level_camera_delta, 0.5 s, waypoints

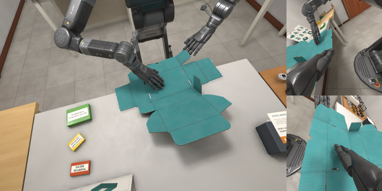R -77 654 451, -22 98 4, 95 22 -23, 29, tips 55 104 74, 27 144 97, 4 153 102, -17 145 97, -39 121 87. L 236 663 664, -3 100 -3, 83 4 56, 29, tips 55 -104 74, 27 -143 98, 4 -152 104, -18 -145 97, -40 -123 86. Base. Camera 1467, -11 87 48, 99 12 0

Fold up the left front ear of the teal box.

R491513501504502510485t501500500i500499499m496474521r500500500l500502497 L435481475505505493501t500500500i500500500m501498497r500500500l500500500 B500500500
